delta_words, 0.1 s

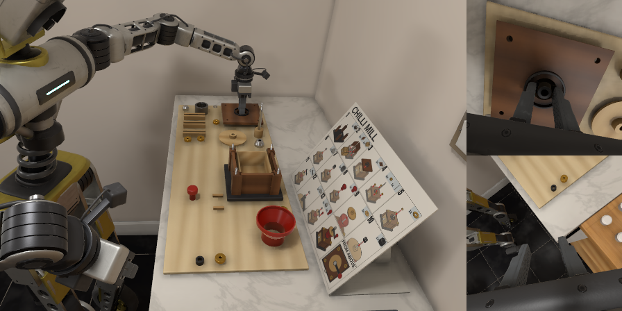R -158 486 361, 18 86 47, 93 0 -36, 42. L 71 657 1219, 0 100 0, 8 0 -100, 25. Camera 706, 3 58 81, 100 -6 0

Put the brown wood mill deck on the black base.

R right 0 L down 2 tipaway 0
